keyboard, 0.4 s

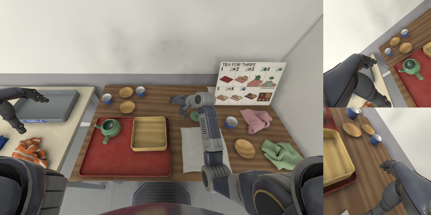R 98 601 407, -1 100 2, -60 -2 80, 96, tips 15 -21 118, 21 117 117, 4 118 118, -12 116 116, -28 112 97. L -418 335 214, 0 100 0, 0 0 -100, 96, tips 15 12 123, 21 -106 124, 4 -106 125, -13 -107 122, -28 -104 102. Base. Head 0 54. Camera 730, 0 81 58, 100 0 0

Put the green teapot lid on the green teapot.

R> d72 f19 w15 e10 thumb 0 3 2 index 0 -3 2 middle 0 -5 4 ring 0 -5 3 little 0 -4 3
